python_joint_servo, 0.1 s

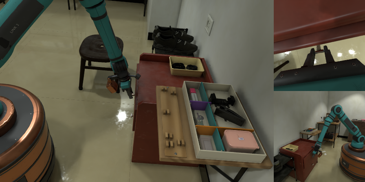R joints -34 42 117 -70 12 -77, 693 381 344, 34 0 -94, 0 -100 0, 30. Base. Camera 691 -646 1209, 3 78 -63, 100 3 8
arm.servo_j([-0.602, 0.729, 2.041, -1.221, 0.210, -1.351])
arm.gripper.move(0.030)
base.move(0.000, 0.000, 0.000)

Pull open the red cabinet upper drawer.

arm.servo_j([-0.644, 0.701, 2.122, -1.424, 0.211, -1.103])
arm.gripper.move(0.000)
